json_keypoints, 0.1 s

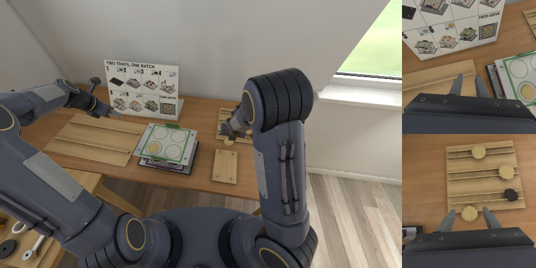R 525 -159 73, 45 -8 -89, -17 -99 0, 64. L 559 380 196, 43 -26 -87, -52 -86 0, 28. Base. Camera 47 0 719, 60 -1 -80, -1 -100 0
{"right": {"points": [470.5, -148.7, 179.6, 532.0, -117.3, 72.9, 517.7, -199.8, 73.2]}, "left": {"points": [507.4, 411.0, 299.5, 546.1, 358.9, 195.7, 571.1, 400.3, 195.5]}, "base": [0.0, 0.0, 0.000]}

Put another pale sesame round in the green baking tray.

{"right": {"points": [470.3, -148.7, 157.8, 531.9, -117.6, 51.1, 517.2, -200.1, 51.4]}, "left": {"points": [507.3, 411.1, 299.5, 545.9, 359.1, 195.7, 571.0, 400.5, 195.5]}, "base": [0.1, -0.1, 0.000]}
